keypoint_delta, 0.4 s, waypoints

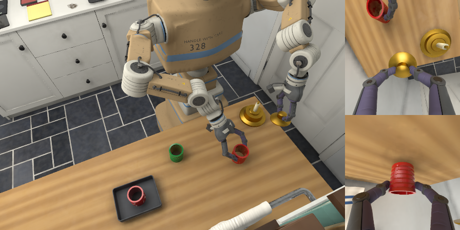R 220 792 363, 54 70 -46, 64 0 77, 51, tips 0 -34 145, 0 33 146. L 377 696 467, 1 98 -20, -8 20 98, 24, tips 0 21 145, 0 -20 145. Base. Camera 860, -4 82 56, 100 5 0

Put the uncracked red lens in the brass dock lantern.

R517421531507501511488501487t500526493i500462486 L501499501500498485498504513t500470486i500544472 B500500500
